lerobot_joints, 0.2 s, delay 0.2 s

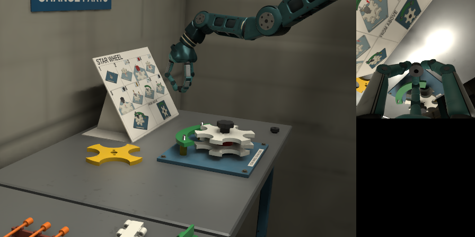R joints -8 49 42 24 -59 141, 674 119 157, 0 0 -100, -76 -64 0, 25, tips 0 -19 152, 19 11 152, -18 11 152. Torso joints 825. Base. Camera -541 1213 485, 72 -64 -26, -66 -75 5
{"j1.pos": -7.7, "j2.pos": 49.4, "j3.pos": 42.4, "j4.pos": 23.8, "j5.pos": -58.9, "j6.pos": 141.3, "grip.pos": 17, "thumb_x.pos": 0.0, "thumb_y.pos": -19.0, "thumb_z.pos": 151.9, "index_x.pos": 18.7, "index_y.pos": 10.8, "index_z.pos": 151.7, "middle_x.pos": -18.5, "middle_y.pos": 10.7, "middle_z.pos": 151.9, "t1.pos": 824.9, "forward.pos": 0.0, "left.pos": 0.0, "turn_left.pos": 0.0}

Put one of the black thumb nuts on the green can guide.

{"j1.pos": -7.6, "j2.pos": 46.6, "j3.pos": 47.3, "j4.pos": 27.3, "j5.pos": -64.0, "j6.pos": 134.7, "grip.pos": 7, "thumb_x.pos": 0.0, "thumb_y.pos": 0.6, "thumb_z.pos": 141.4, "index_x.pos": -6.3, "index_y.pos": -3.7, "index_z.pos": 136.1, "middle_x.pos": 7.5, "middle_y.pos": -3.8, "middle_z.pos": 135.5, "t1.pos": 825.0, "forward.pos": 0.0, "left.pos": 0.0, "turn_left.pos": 0.0}
